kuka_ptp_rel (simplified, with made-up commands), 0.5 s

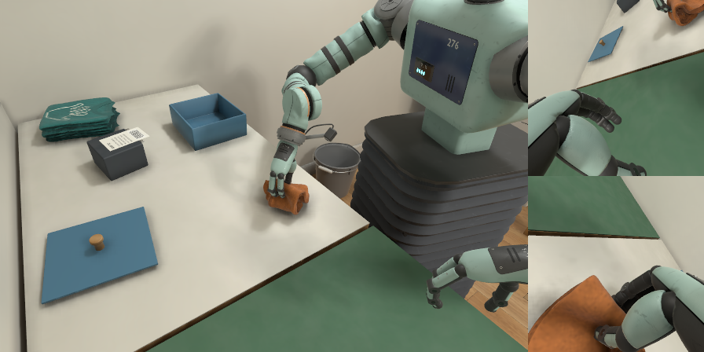R joints 56 23 -55 102 60 -87 58, 461 51 854, -1 -1 -100, 73 68 -1, 11, tips 13 23 104, 18 47 105, 4 48 105. L joints -11 51 40 127 112 -106 19, 329 431 953, 0 0 -100, -91 42 0, 53, tips 12 -6 105, 18 -72 105, 3 -72 105. Torso joints 237. Base. Camera 637 601 1335, -19 -77 -60, -97 24 0

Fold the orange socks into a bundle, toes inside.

R: PTP_REL {A1 2.72, A2 -6.07, A3 -0.66, A4 -13.16, A5 -3.01, A6 7.33, A7 -5.77}
R: GRIP(0.1)
L: PTP_REL {A1 -0.04, A2 0.03, A3 0.02, A4 0.14, A5 0.00, A6 0.01, A7 0.11}
L: GRIP(52.8)
